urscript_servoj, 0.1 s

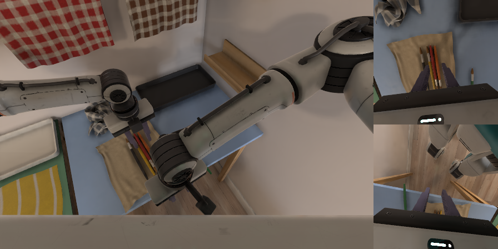R joints 89 2 -113 118 78 -71 85, 248 20 62, 0 -1 -100, -54 84 -1, 40. L joints 76 40 -96 105 75 -78 -78, 424 161 49, 0 0 -100, 57 -82 0, 40. Torso joints 373. Base. Head 0 56. Camera 141 0 570, 56 0 -83, 0 -100 0
servoj([1.5559, 0.0427, -1.9672, 2.0595, 1.3620, -1.2382, 1.4860]) # right
rq_move(175) # right
servoj([1.3215, 0.6944, -1.6784, 1.8313, 1.3132, -1.3618, -1.3601]) # left
rq_move(174) # left
set_torso([0.373])
set_base([0.000, 0.000, 0.0000])
set_head([0.0004, 0.9758])

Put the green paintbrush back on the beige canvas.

servoj([1.5546, 0.0427, -1.9684, 2.0648, 1.3597, -1.2392, 1.4914]) # right
servoj([1.3228, 0.6309, -1.6685, 1.8085, 1.3158, -1.3804, -1.3235]) # left
rq_move(180) # left
set_base([0.000, 0.000, -0.0003])
